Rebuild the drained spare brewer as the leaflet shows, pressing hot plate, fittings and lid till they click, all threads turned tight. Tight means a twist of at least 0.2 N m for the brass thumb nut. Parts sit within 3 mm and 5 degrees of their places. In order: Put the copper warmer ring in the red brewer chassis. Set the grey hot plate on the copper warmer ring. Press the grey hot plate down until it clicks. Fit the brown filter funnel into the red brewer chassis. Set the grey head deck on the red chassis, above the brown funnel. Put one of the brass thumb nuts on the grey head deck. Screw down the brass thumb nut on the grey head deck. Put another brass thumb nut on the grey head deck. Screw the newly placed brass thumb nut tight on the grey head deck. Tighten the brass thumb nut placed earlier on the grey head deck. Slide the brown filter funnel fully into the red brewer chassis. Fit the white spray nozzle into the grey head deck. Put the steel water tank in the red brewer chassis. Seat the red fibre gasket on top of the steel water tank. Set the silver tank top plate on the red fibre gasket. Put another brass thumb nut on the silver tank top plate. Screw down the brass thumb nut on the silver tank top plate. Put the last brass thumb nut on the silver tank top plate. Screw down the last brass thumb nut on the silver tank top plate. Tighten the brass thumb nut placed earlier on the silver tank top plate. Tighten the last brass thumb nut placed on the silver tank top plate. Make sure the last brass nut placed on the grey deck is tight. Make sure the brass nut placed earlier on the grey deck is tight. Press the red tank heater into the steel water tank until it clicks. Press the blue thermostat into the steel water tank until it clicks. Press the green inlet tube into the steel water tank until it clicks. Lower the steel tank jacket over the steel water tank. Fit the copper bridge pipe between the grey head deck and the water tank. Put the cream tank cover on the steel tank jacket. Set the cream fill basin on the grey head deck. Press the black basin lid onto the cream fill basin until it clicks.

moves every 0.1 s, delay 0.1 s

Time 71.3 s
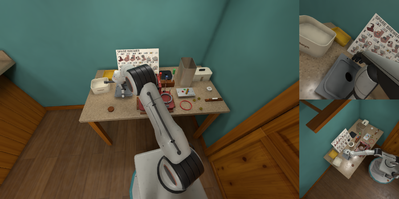C550 R441688438500600501492499600136t521463662i530670660m506672661r482674656l459668630e496570331

hold
Rt500505502i500495504m500495504r500495504l501493506
hold
Ri500495504m500495504r500495504l500493506
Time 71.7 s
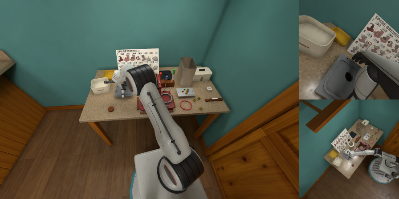C550 R441688438500600501492499600136t521460661i530672661m506672662r482672657l460665632e496569331

Rt500501501i500496504m500495504r500496504l499494504
Ri500496504m500495504r500496504l499491506
Ri500495504m500495504r500495504l500490507
Rt500503501i500494504m499500500r500494504
